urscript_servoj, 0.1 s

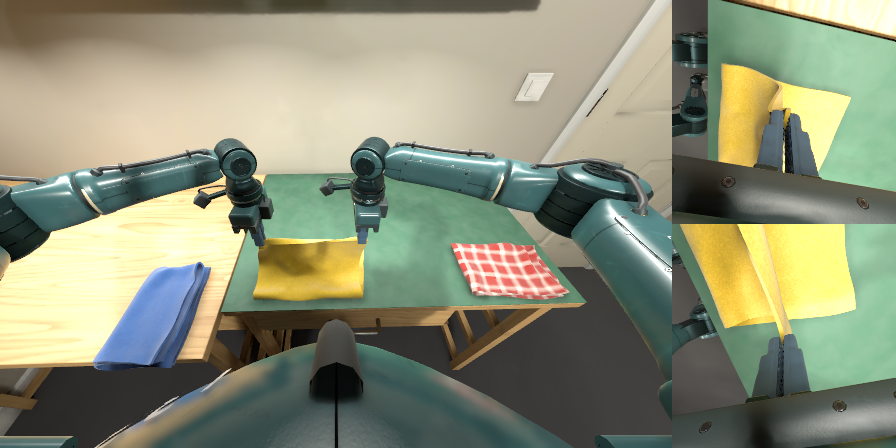R joints 83 22 -90 87 85 -88 -25, 479 -63 900, -3 0 -100, 100 0 -3, 2. L joints 82 41 -89 95 86 -89 -35, 474 185 898, -5 1 -100, 100 0 -5, 4. Torso joints 385. Base. Head 0 45. Camera 111 0 1316, 71 0 -71, 0 -100 0
servoj([1.4480, 0.3858, -1.5681, 1.5246, 1.4885, -1.5345, -0.4321]) # right
rq_move(249) # right
servoj([1.4299, 0.7118, -1.5489, 1.6659, 1.4936, -1.5473, -0.6122]) # left
rq_move(245) # left
set_torso([0.385])
set_base([0.000, 0.000, 0.0000])
set_head([0.0011, 0.7868])

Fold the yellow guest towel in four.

servoj([1.4255, 0.3488, -1.5717, 1.4093, 1.4860, -1.5219, -0.5090]) # right
rq_move(252) # right
servoj([1.4091, 0.6656, -1.5540, 1.5587, 1.4839, -1.5294, -0.6721]) # left
rq_move(240) # left
set_base([0.000, 0.000, 0.0002])
set_head([0.0022, 0.7861])
